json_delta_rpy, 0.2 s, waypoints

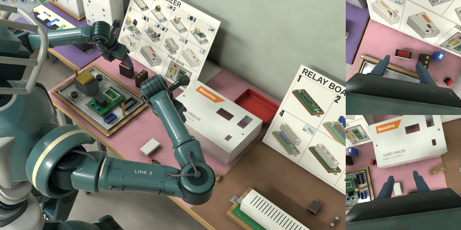R 446 -221 172, 42 0 -91, 1 -100 1, 51. L 563 160 93, 40 5 -92, 15 -99 1, 70. Base. Camera -221 -814 1214, 48 44 -76, 67 -74 0

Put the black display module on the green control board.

{"right": {"position": {"x": 0.0, "y": 0.1, "z": 0.0}}, "left": {"position": {"x": 8.2, "y": 1.8, "z": -18.5}, "rotation": {"roll": 0.2, "pitch": 0.1, "yaw": -0.3}}}
